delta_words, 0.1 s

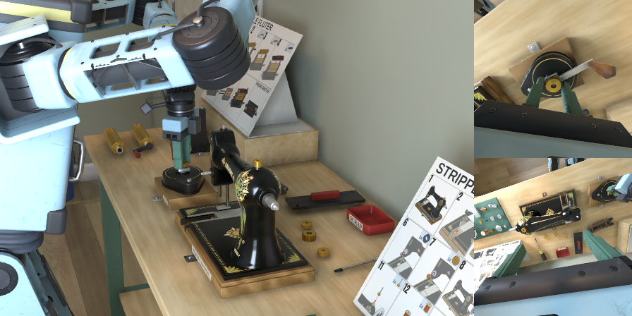R -10 286 1318, 0 100 0, -30 0 95, 110. L -135 611 1601, 0 100 0, 35 -1 94, 34. Base. Camera 696, 0 35 94, 100 0 0

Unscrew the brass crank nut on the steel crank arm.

R right 0 L left 1 down 1 cw 1 B500500500
